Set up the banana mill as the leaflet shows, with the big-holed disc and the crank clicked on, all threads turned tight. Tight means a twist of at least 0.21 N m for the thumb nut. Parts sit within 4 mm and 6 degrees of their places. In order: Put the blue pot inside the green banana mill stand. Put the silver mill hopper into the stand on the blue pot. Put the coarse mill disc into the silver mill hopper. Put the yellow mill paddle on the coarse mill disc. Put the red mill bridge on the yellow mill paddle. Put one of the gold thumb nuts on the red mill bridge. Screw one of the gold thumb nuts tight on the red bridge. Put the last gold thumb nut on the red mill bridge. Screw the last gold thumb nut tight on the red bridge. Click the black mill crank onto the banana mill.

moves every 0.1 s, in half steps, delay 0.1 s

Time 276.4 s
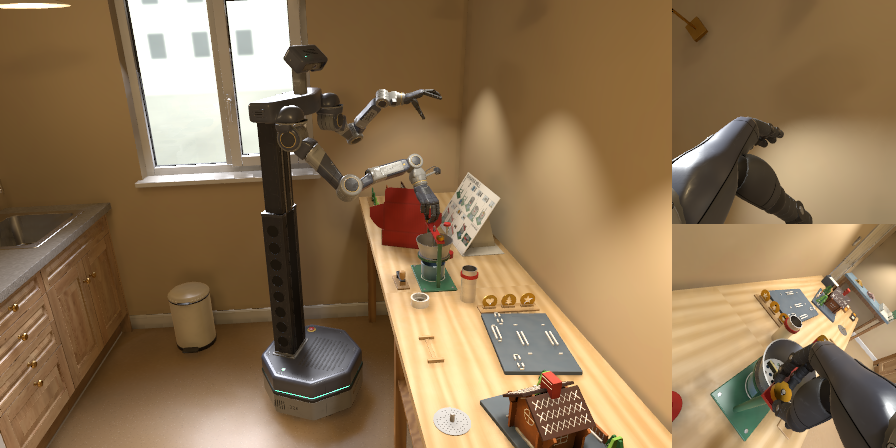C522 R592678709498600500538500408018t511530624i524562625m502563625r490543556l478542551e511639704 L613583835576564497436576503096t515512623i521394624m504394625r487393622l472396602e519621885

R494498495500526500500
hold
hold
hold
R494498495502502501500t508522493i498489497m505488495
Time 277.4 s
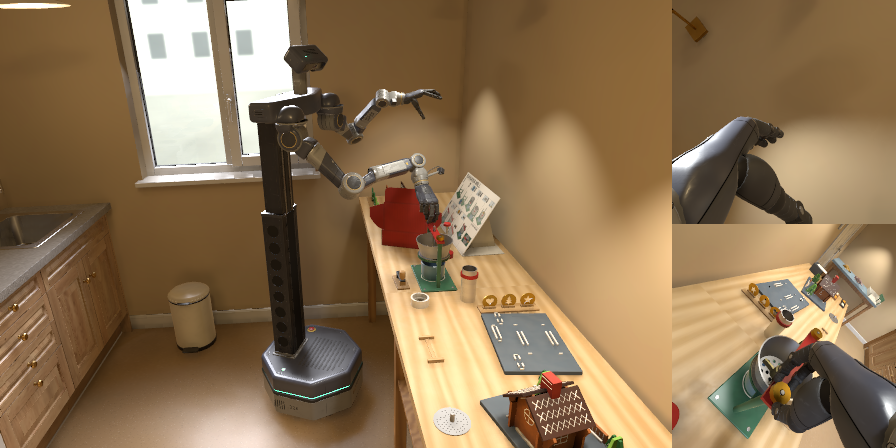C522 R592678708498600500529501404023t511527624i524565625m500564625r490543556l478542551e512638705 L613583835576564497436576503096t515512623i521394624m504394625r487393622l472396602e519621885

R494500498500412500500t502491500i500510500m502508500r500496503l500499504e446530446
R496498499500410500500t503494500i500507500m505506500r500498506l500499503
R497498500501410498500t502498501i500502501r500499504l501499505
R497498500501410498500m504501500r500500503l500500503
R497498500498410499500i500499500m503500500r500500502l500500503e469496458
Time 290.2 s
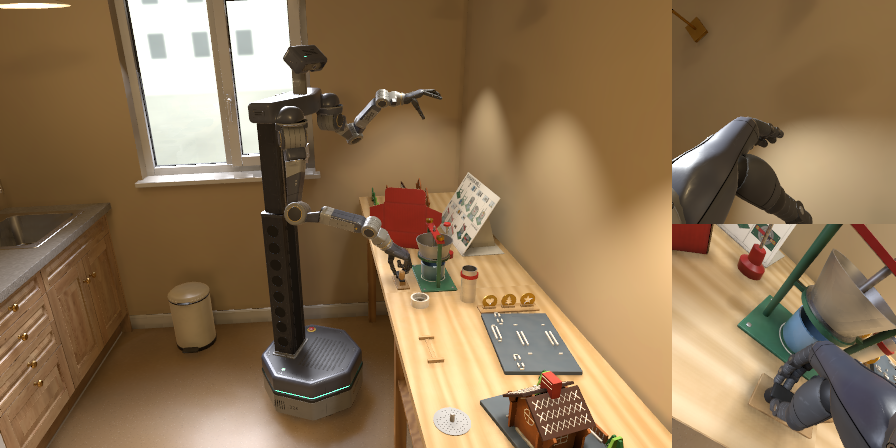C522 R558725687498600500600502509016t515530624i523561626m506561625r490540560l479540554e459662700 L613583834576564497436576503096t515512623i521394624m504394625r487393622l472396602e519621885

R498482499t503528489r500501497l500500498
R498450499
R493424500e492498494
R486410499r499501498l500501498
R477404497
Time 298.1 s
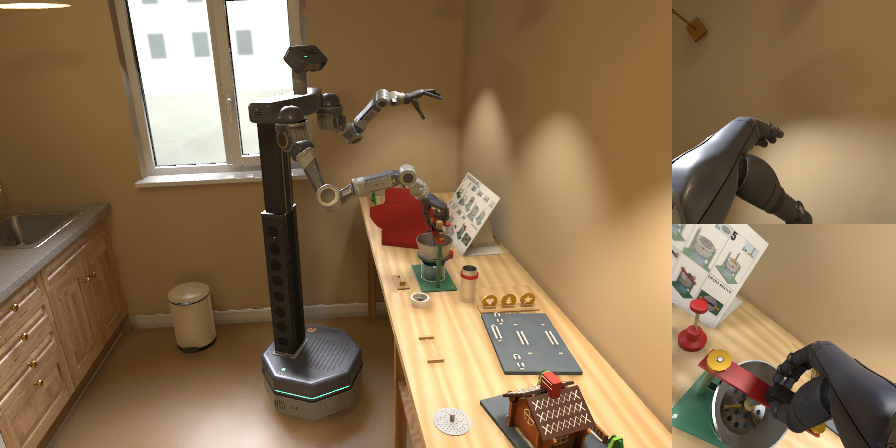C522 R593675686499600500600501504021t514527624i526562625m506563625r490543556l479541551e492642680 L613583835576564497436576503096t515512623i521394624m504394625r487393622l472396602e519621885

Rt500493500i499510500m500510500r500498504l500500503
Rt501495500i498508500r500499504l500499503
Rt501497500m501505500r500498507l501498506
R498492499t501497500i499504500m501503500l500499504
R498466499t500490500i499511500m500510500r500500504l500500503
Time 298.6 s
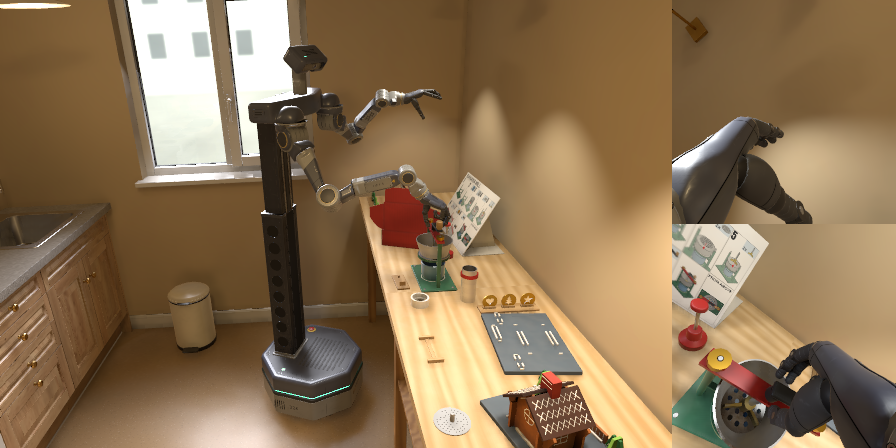C522 R593674686499600500600501504036t515521624i524572625m506572625r490541563l479540556e492641680 L613583834576564497436576503096t515512623i521394624m504394625r487393622l472396602e519621885

R496436502t500483500i499517500m500517500r500500502l500500502
R487418507500500497500r500500502l501499502
R475412513499500494500i500508500m500508500e499484482
R451426528499500489500r500500502l500500501e475506486
R430448542498500483500l500500501e454532500
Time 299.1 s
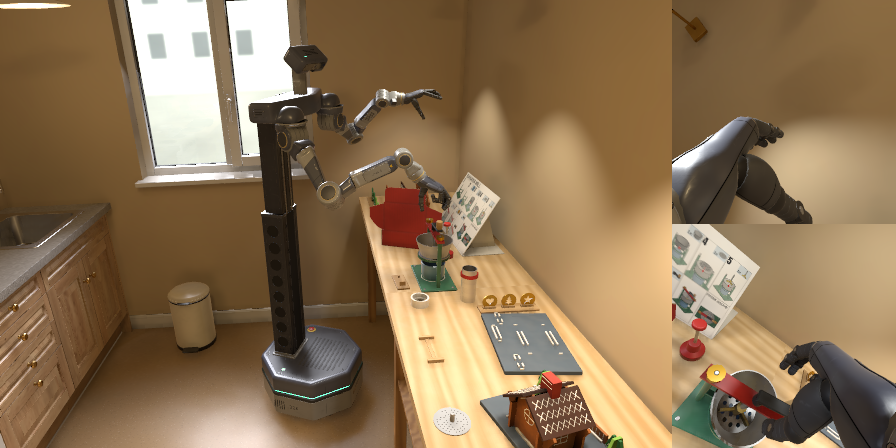C522 R588654689504600499600496504070t515505624i524589625m506589625r490541565l479539559e491639676 L613584835576565497436576503096t515512623i521394624m504394625r487393622l472396602e519621885

R418474551497500480500e435552518
R413490554497500478500e426562534
R412500556497500478500
R415502555497500480500
R424502550499498479500
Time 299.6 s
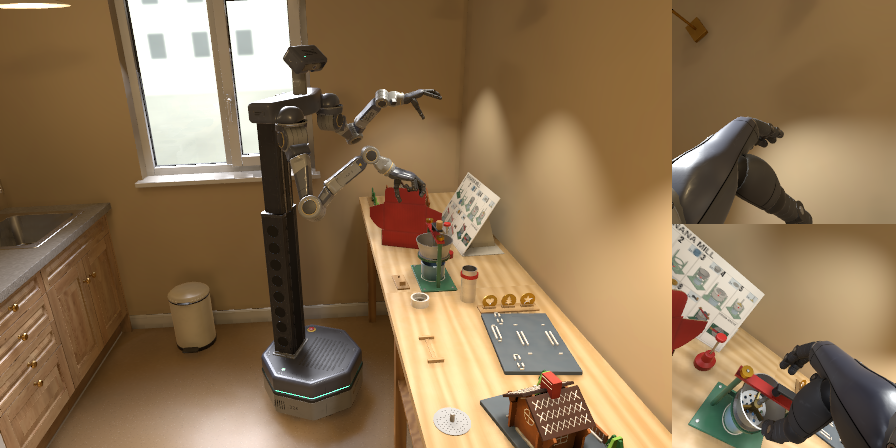C522 R567650704524597496597476504070t515504624i524589625m506589625r490541566l479539560e471656688 L613583834576564497436576503096t515512623i521394624m504394625r487393622l472396602e519621885

R434504543497498478500e413552600
R446504534497500478500e418542624
R465500523497500478500
R479498514497500478500
R491500505495500476500
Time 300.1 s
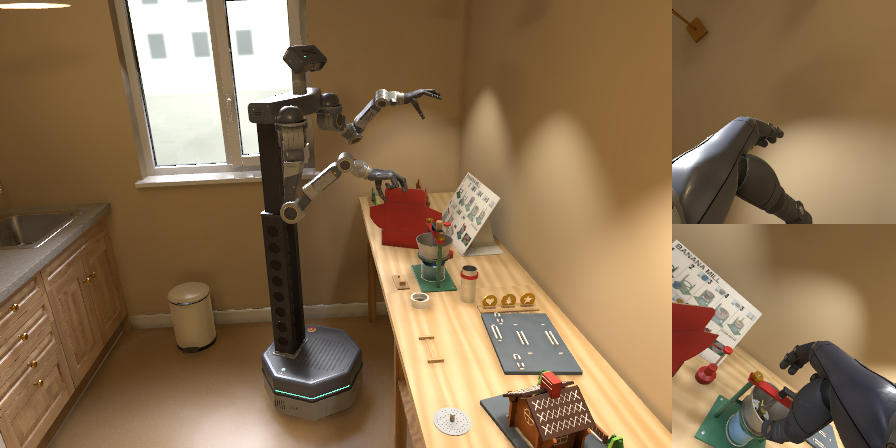C522 R556650712544590495590457506070t515504624i524589625m506589625r490541566l479539560e453665715 L612583835576564497436576503096t515512623i521394624m504394625r487393622l472396602e519621885

R501504496496500472500
R509506489496500469500
R512506484495500471500
R509502485495500476500
R505502486496500482500
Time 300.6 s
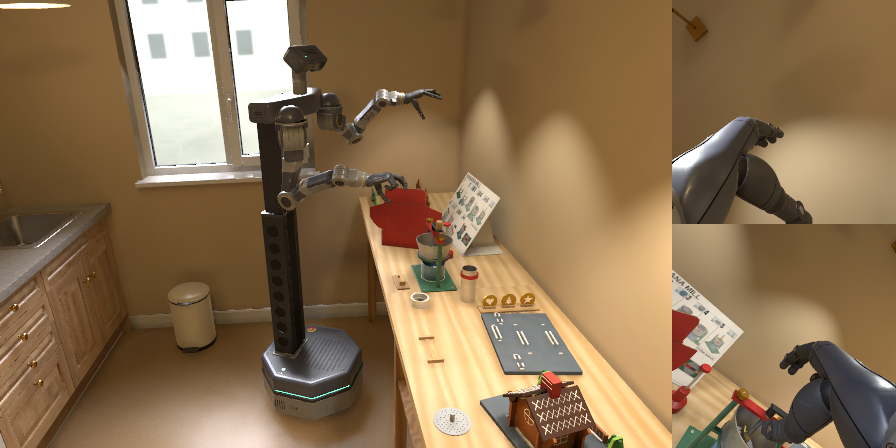C522 R560650711567574492574433508070t515504624i524589625m506589625r490541566l479539560e447660748 L613584835576565497436576503096t515512623i521394624m504394625r487393622l472396602e519621885

R503502492499500489500
hold
hold
hold
hold
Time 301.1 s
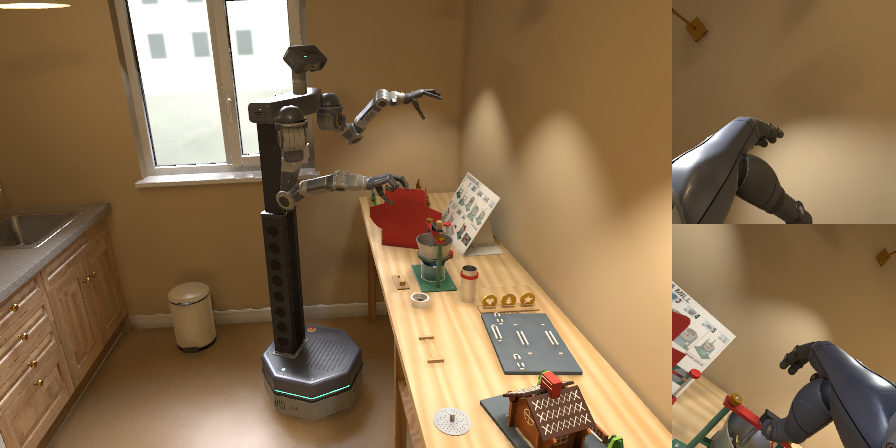C522 R561650710570570491571430508070t515504624i524589625m506589625r490541566l479539560e446660749 L613584835576564497436576503096t515512623i521394624m504394625r487393622l472396602e519621885

hold
hold
R495500496
hold
hold
hold
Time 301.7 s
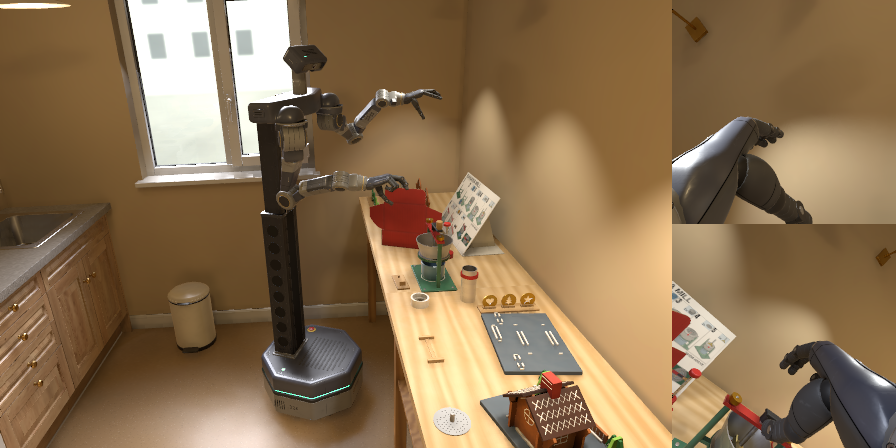C522 R560651710570570491571430508070t515504624i524589625m506589625r490541566l479539560e446660749 L613583835576564497436576503096t515512623i521394624m504394625r487393622l472396602e519621885

hold
hold
hold
hold
hold
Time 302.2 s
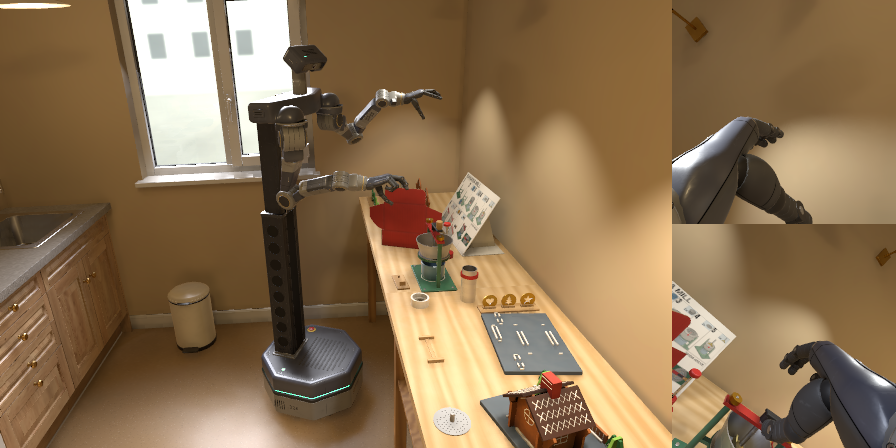C522 R560651710570570491571430508070t515504624i524589625m506589625r490541566l479539560e446660749 L613583835576564497436576503096t515512623i521394624m504394625r487393622l472396602e519621885

done
